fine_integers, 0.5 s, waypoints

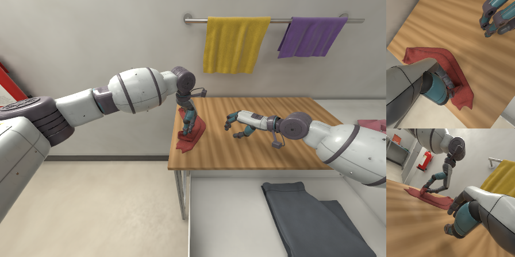R 721 -188 220, 32 35 -88, 59 66 47, 30, tips 21 33 153, 30 83 155, 6 84 154. L 729 34 206, -54 21 -81, -75 31 58, 0, tips 21 -52 150, 29 -69 154, 6 -65 152. Base. Head 0 42. Camera 236 0 674, 74 0 -67, 0 -100 0
72125,-18778,22028,10321,26957,6715,3030,2130,3264,15328,2956,8297,15479,563,8370,15420,72880,3410,20576,15047,-22435,-7123,0,2149,-5196,15039,2857,-6946,15406,608,-6536,15213,0,0,0,1,7339

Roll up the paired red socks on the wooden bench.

72139,-18793,22012,10318,26958,6734,3065,2164,3275,15260,2963,8377,15488,565,8372,15416,74216,2810,20041,14542,-21569,-8385,20,2205,-4399,15152,2978,-7305,15360,606,-7596,15367,6,-8,-1,-2,7340
